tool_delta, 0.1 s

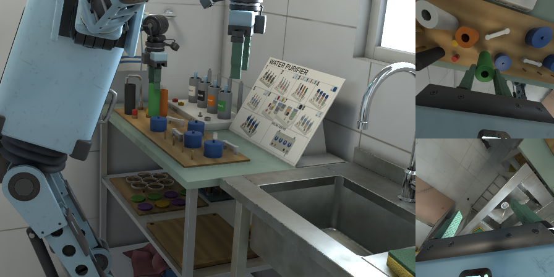R 79 190 1175, -1 100 0, 19 0 98, 110. L -165 391 1941, 1 100 0, 44 -1 -90, 39. Base. Camera 543, 2 28 96, 100 -6 0

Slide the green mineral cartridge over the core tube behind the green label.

R500500500 L526505448500500500490 B500500500
